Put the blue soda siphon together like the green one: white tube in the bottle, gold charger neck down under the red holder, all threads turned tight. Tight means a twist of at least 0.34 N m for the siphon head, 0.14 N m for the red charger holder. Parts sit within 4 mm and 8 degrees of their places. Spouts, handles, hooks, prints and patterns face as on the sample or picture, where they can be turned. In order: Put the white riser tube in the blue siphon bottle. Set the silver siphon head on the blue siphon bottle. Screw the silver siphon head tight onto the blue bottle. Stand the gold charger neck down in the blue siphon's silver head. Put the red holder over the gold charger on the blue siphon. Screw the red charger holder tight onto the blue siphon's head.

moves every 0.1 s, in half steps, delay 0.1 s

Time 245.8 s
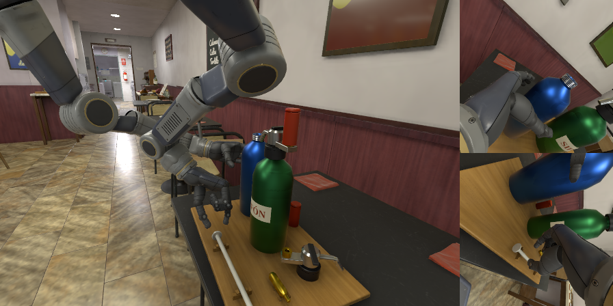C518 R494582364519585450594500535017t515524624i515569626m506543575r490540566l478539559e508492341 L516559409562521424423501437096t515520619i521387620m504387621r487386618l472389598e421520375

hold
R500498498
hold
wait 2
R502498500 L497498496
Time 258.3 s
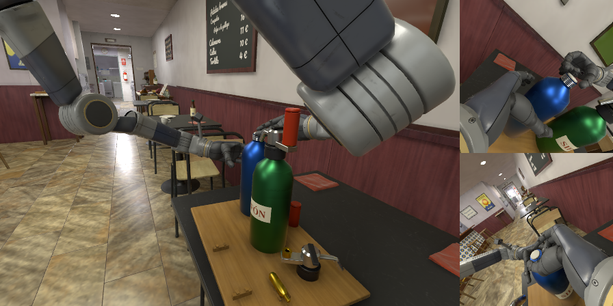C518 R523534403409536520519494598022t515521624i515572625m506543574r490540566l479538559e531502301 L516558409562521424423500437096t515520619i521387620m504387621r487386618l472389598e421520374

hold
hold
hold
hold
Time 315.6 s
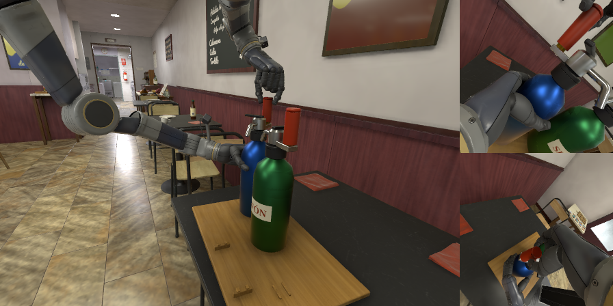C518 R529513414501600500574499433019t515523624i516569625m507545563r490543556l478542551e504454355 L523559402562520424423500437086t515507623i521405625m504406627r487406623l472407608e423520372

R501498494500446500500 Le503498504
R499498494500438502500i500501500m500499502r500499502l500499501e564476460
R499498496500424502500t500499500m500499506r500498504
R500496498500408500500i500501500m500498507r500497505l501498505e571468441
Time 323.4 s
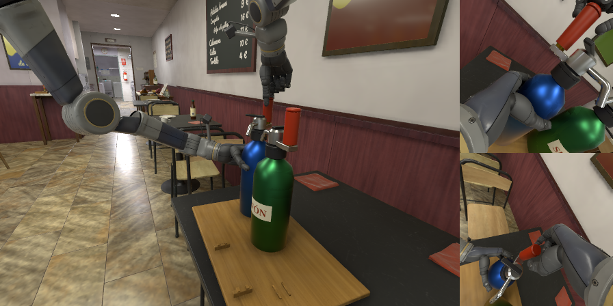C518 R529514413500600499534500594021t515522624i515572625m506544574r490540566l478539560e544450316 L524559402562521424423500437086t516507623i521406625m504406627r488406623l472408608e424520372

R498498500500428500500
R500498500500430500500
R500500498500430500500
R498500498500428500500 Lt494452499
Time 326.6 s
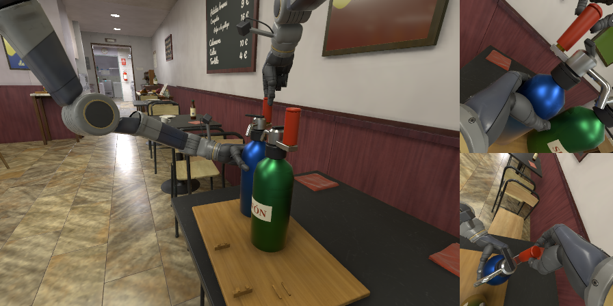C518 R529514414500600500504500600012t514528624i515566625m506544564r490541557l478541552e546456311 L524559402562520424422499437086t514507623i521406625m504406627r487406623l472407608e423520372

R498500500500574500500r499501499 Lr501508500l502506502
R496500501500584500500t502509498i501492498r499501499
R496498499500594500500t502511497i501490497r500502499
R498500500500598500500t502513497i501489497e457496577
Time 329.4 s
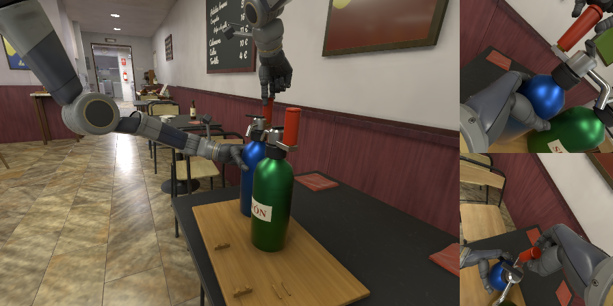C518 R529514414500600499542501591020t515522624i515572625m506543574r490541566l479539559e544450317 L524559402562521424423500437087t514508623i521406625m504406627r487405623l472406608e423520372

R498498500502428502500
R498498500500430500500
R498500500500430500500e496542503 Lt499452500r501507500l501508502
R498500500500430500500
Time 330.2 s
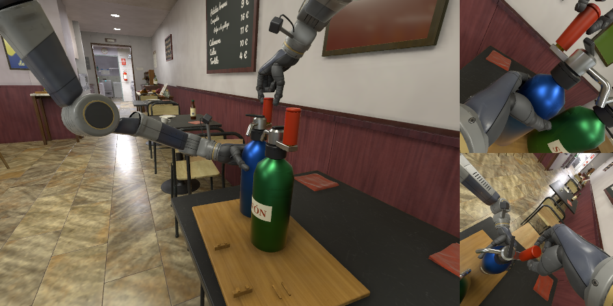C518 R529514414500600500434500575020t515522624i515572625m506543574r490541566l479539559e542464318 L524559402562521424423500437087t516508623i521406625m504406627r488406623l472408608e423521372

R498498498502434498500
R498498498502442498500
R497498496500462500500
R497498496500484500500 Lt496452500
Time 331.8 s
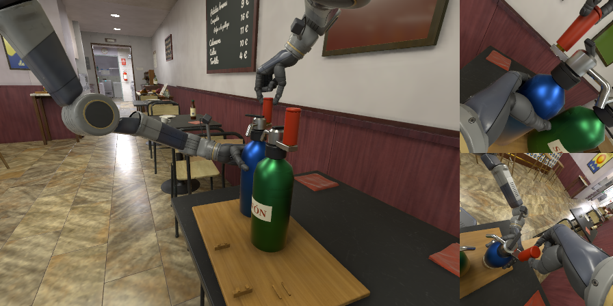C518 R529514415500600500416500554012t514527624i515565625m507543571r490541563l479539557e535464330 L524559402562520424422500437087t515508623i521406625m504406627r487406623l472407608e423520372

R497498494502586500500i503484495m500500497
R495498497502584500500m500500497r500500497l500500498
R496498499500580502500m500500497l500500498
R496498501500576502500m500500497r500501497l500500498e512460478
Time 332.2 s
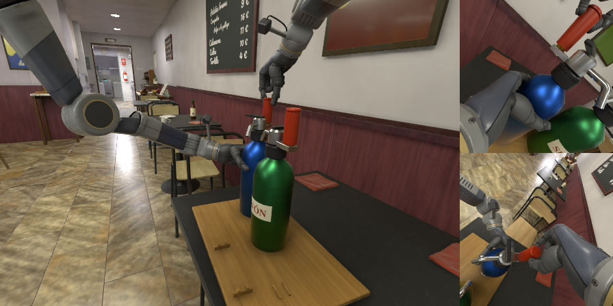C518 R529514414501600500464500593012t514527624i516565625m507543567r490540559l479540554e544463314 L524559402562521424423500437087t515508623i521406625m504406627r487406623l472407608e423520372

R496500499500574500500
R494500499500572500500t504517495m500501498l500501499
R496498499502572502500r499501499l500501499
R496500499502576502500
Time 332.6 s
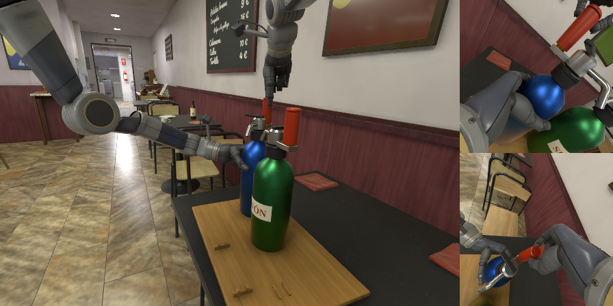C518 R529514414501600500519500598012t514528624i516565625m507544564r490541557l479540552e546454312 L524559402562520424423500437087t514508623i521406625m504406627r487406623l472407608e423520372

R496500499500586500500 Lt496452500r502509501l501506502
R496500501498594500500m500501499r500501499l500501499
R498500500500598500500e455498579
R498500500500600500500 Lr501508500l502506502
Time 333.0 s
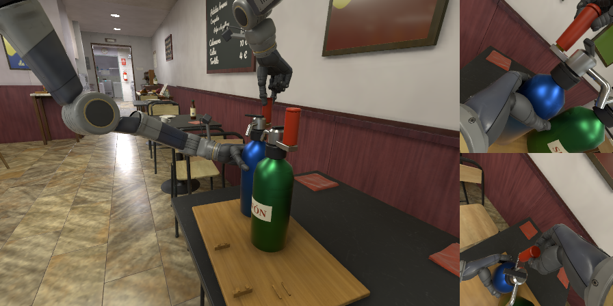C518 R529514414500600500575500566012t515528624i516565625m507545563r490542556l478541551e541451322 L524558402562520424423500437087t514508623i521406625m504406627r488406623l472407608e423520372

R498498498500600500500e437512584
R495498497500600500500
R497498496498600500500e422516577
R497500496498596502500t502513497i501488497
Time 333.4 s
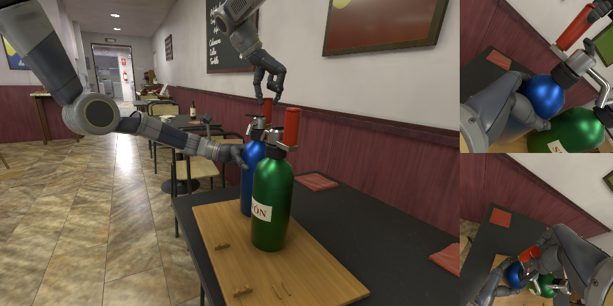C518 R529514414500600501600500497013t514527624i516565625m507545563r490543556l478542551e529453339 L524558402562520424423499437087t515508623i521405625m504406627r488406623l472407608e423520372

R495498497498580500500t501505499i500496499
R495498495498562500500t500499500i500501500
R497500494500552502500t501498500i501502500
R497500496500544502500t501497500i501503500
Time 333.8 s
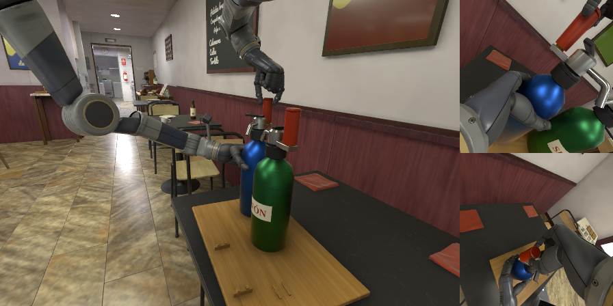C518 R529514415501600500583500444015t513526624i515567625m507545563r490543556l478542551e513456351 L524558402562520424422499437087t515508623i521405625m504406627r488406623l472407608e423520372

R497500494500524500500t501496500i500503500
R497500494500498500500
R499500496500470500500i500502500m500500501r500500501l500500501
R501498496500452500500m500499505r500500503l500499504e562488469
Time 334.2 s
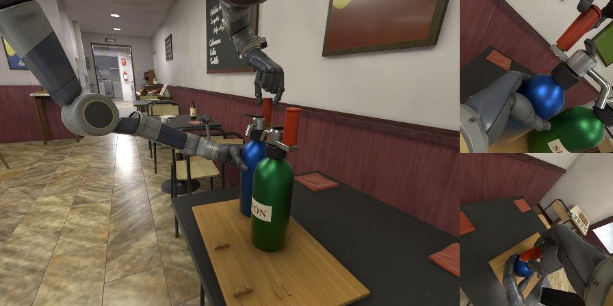C518 R529514415500600500577500436021t514522624i516570625m507545563r490543556l478542551e506457354 L523559402562520424422500437087t515508623i521406625m504406627r488406623l472407608e423520372

R501498494500444500500i500501500m500498507r500499503l500499503
R499498494500432500500i499501500m500498508r500498506l501498505
R497500496500414500500m499500506r500499504l500500503e576486444
R497500496500404500500m499500504r500500504l500500503
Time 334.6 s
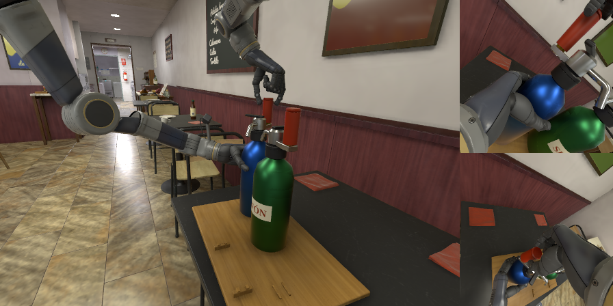C518 R529514414501600501598500480021t514522624i515571625m507543571r490541561l478540556e521454346 L524559402562521424423500437087t514508623i521406625m504406627r488406623l472407608e423520372

R497498496498400500500m500500502r500500502l500500502e570482425
R497498496498398500500r500500502 Lt498452500
R498498498500398500500r500500502e557496419
R498498498500402502500m500501501l501500501
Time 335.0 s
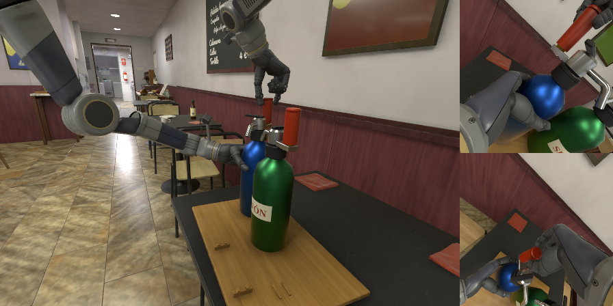C518 R529514414501600499584500555021t514522624i515572625m506543573r490541564l478540558e536451330 L524559402562521424423500437087t514508623i521406625m504406627r488405623l472407608e423520372

R498498498500408502500r500499501e535504433
R498498498502412502500r500499501e525502447
R498496500502420500500l500499501
R498498502500428500500
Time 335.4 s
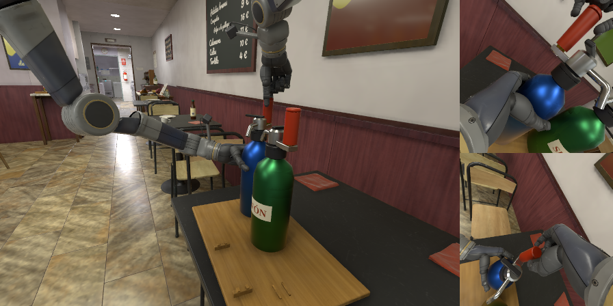C518 R529514414501600500529500596021t514522624i515572625m506544574r490540566l479540559e545451315 L524559402562521424422500437087t514508623i521406625m504406627r488405623l472407608e423520372

R498500500500430502500
R498498500500430502500
R498498498500430500500e491540516
R498500498500424498500
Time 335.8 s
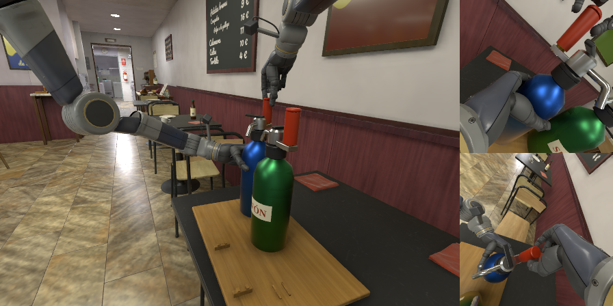C518 R529514414499600500476500597021t514522624i515572625m506544574r490540566l478539560e546459312 L524559402562521424423500437087t514508623i521406625m504406627r488405623l472407608e423520372

R498500498502418498500
R496498501500416500500
R496500499500424498500
R496498499502434498500
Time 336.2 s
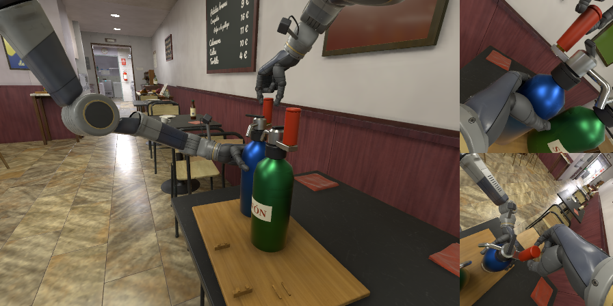C518 R529514414500600500425500566021t514522624i515572625m506544574r490540566l478539560e540465322 L524559402562521424423500437087t514508623i521406625m504406627r488405623l472407608e423520372

R498498498500438500500 Lt499452500r500509501l501506502
R497498496500458500500
R495498497500484498500
hold
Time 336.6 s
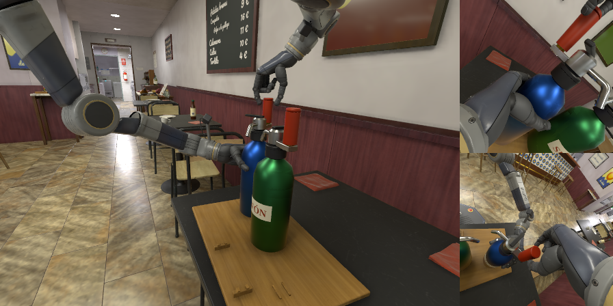C518 R529514415500600500406499534021t514522624i515572625m506544574r490540566l478539560e530462337 L524559402562520424423500437087t515508623i521405625m504406627r487406623l472407608e423520372

hold
R499500494500504500500t501501500i500498500 Lr501508500
R497498494500508500500t500510500i500490500
R497498494500508500500t501503500i501496500
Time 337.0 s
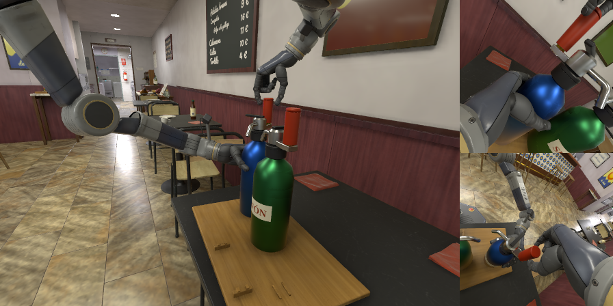C518 R529514414500600500406500535020t515522624i515571626m506544574r490540566l478539560e530462337 L524559402562521424423500437087t515508623i521405625m504406627r487406623l472407608e423520372

R497498496500506500500t501509498i501491498m500500498r500500498l501500498
R497500496500506500500t502514496i502486495m500500497r500500497
R497498496500508500500t502517495i502484495m500500497r500500497l501500497
R497498496500514500500m500500497r500500497
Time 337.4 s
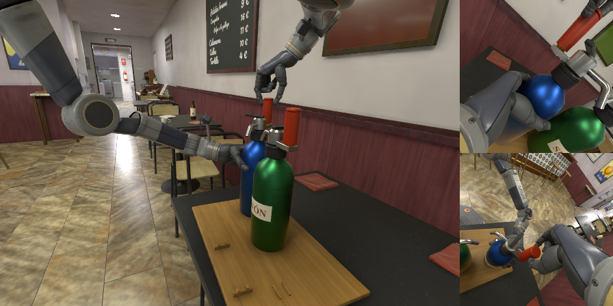C518 R529514414500600500408500540013t515527624i516565625m506544572r490540564l479539558e532463334 L524559402562521424422500437087t514508623i521406625m504406627r487406623l472407608e423520372

R497498496500528500500m500500497r500500497l501500497e524502465
R497498496500554498500m500500497r500500497
R497498496502576500500m500500497r500500497l500500498
R497498496502582500500m500500497r500500497l500500498
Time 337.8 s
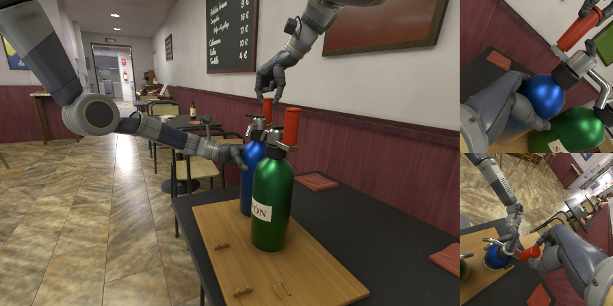C518 R529514414501600499425501566012t515528624i516565625m507544568r490540561l480539555e538464326 L524559402562521424422500437087t514508623i521406625m504406627r488406623l472407608e423520372

R497498496502582500500e529486444
R496498499502580502500m500500497r500501498l500501498
R496498499500576502500
R496498499500572502500
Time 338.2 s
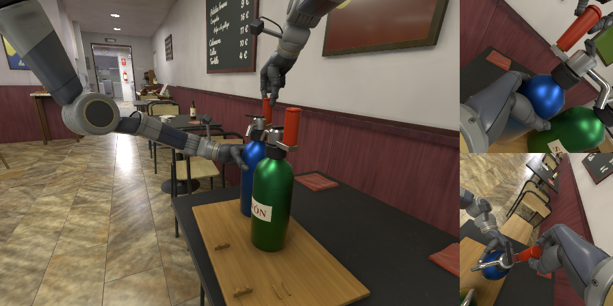C518 R529514414500600500477500597012t515528624i516566625m507544565r491540558l479540552e545462312 L524559402562521424423500437087t514508623i521406625m504406627r488406623l472407608e423520372

R494498499500572500500t502515496m500501498r499501499l500501499e499490504 Lt500452500i500517502r500509501
R496498499500578500500e489532520
R496498499500584502500e482538536
R496500499500592502500t503515496r500502499l500501499 Lr501508500
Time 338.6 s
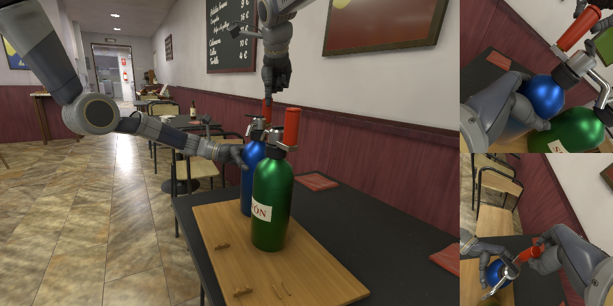C518 R529514414500600500534500594012t514528624i516566625m507545563r490541557l478541551e545461313 L524559402562520424423500437087t515508623i521405626m504406627r487406623l472407608e423520372

R496500499500600500500
R496498499500604500500e454494583
R496498501498604500500t503513497i502487497
R498498498498604500500t501505499i501495499e432498589
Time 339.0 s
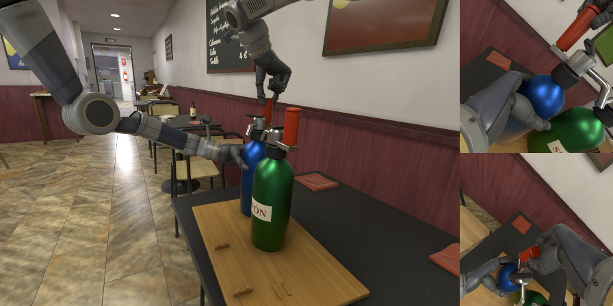C518 R529514414500600501589500546013t515528624i516566625m507545562r490543556l478542551e538462326 L524558402562520424423500437087t515508623i521405626m504406627r487406623l472407608e423520372

R495498497498602500500t500499500i500501500
R495498495498568498500t500498500i500502500
R495500495498520500500t501498500i500503500
R499500494498464500500t501498500
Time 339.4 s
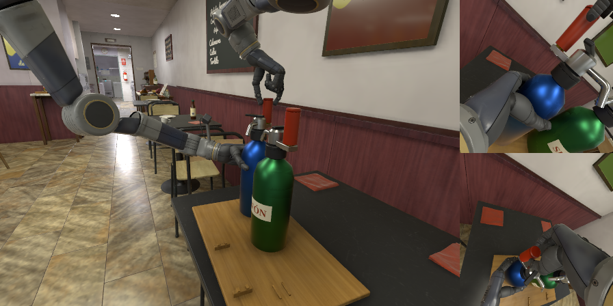C518 R529514414501600501600499490016t514526624i516568625m507545562r490543556l478542551e525462341 L524558402562520424422500437087t516508623i521405626m504406627r487406623l472407608e423520372

R501500494498418500500t500498500e558498439
R501500494500398500500i500501500m500500501r500499501l500499501
R499500496500394500500t500498500m500499505r500500503l501498503e562500414
R498500498498394500500i499502500m500498507r500499504l501498505
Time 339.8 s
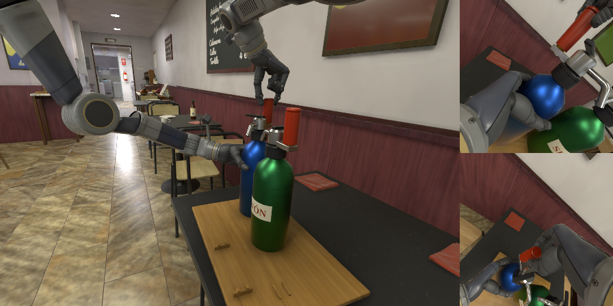C518 R529514414501600500587499548019t515524624i516570625m507545563r490542556l478541551e535462330 L524559402562521424422500437087t516508623i521405626m504406627r487406623l472407608e423520372

R498498498498396500500m500498508r500497504l500499503e540506424
R498498498500406502500m500500506r500498506l500499505e530494438
R498498500502416502500m500501504
R500498500502422502500m500500502l501500504
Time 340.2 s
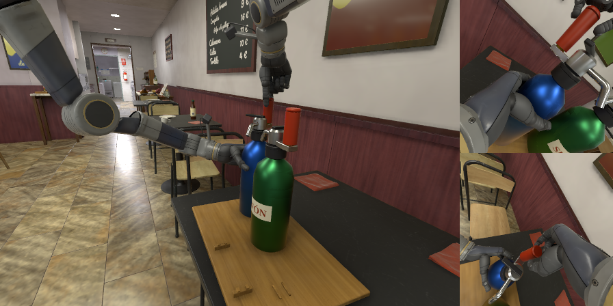C518 R529514414501600499531500595020t515523624i515572625m507543572r490540563l478539557e544462314 L524559402562521424423500437087t516508623i521405626m504406627r487406623l472407608e423520372

R500498500500424502500m500500502r500500502 Lt498452499i500518501l502506502
R498498500500424500500e493522507
R498498498500422500500
R498498498500416500500
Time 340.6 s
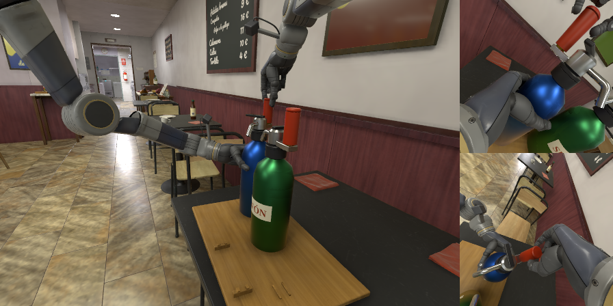C518 R529514414500600500473500596020t515522624i515572625m507543574r490540566l479539560e545466312 L524559402562521424423500437086t516507623i521405626m504406627r487406623l472407608e423520372

R496498499500412500500
R496498499502436500500
R496498499
R498498498500496498500 Lt497453499r501508500
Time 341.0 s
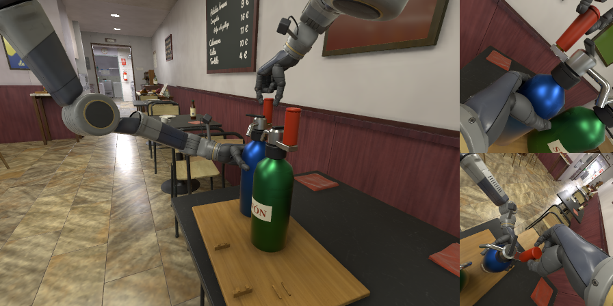C518 R529514414499600500429499570020t515522624i515572625m507543574r490540566l479539560e540469321 L524559402562520424423500437086t516507623i521405626m504406627r487406623l472407608e423520372

hold
Ri500498500
R500500498500502500500t500509500i500490500
R502500500500506500500t501503500i501496499m499500500
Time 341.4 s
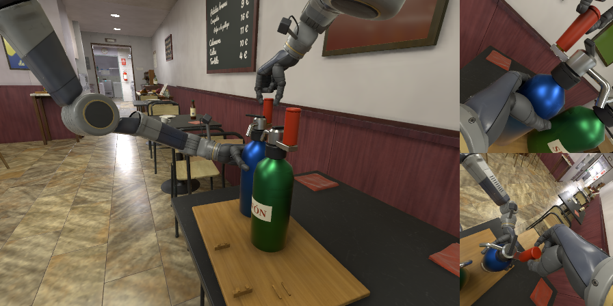C518 R529514414500600500428500570019t515523624i515571625m507543574r490540566l479539560e539469322 L524559402562521424423500437086t516507623i521405626m504406627r487406623l472407608e423520372

R500500500500508500500t500499501i500498500e502494498
R498498498500506500500t501502500i501494499
R498498498500506500500t501510498i501488498m500500497r500501498l500500498
R500498498502506498500t501517495i502483495r500500497 Lt496453499r501509501l501506502
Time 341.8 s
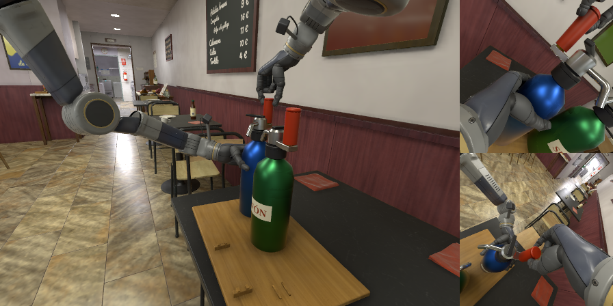C518 R529514414500600500432500573014t515525625i516565625m506543574r490540566l479539560e540468321 L524559402562521424422500437086t516507623i521405626m504406627r487406623l472407608e423520372

R498498498502512500500t501517495i502484495m500500497r500500497l501500497
R498498498500522500500t501517495i502483494m500500497r500500497
R498498498500542500500m500500497r500500497l501501497
R499498496500566500500t502517496m500500497r500500497e520490464 Lr501507500
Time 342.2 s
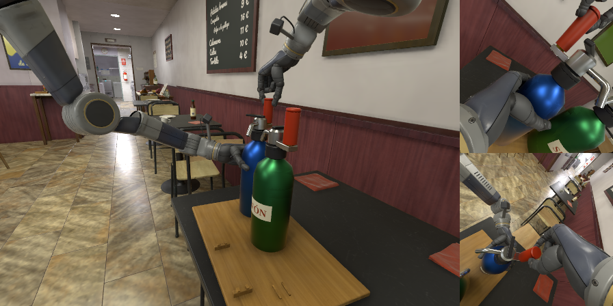C518 R529514414500600500443500582012t514527624i515564625m506544570r490540562l479539556e541468319 L524559402562521424422499437086t515507623i521405626m504406627r487406623l472407608e423520372

R499498496500578500500m500500497r500500497l500500498
R497498496500578500500i503483495m500500497r500501497l500500498e511486480
R496498499500576500500e499512496
R496500501500580500500m500500497l500501498e486542513 Lt496453499r501509501
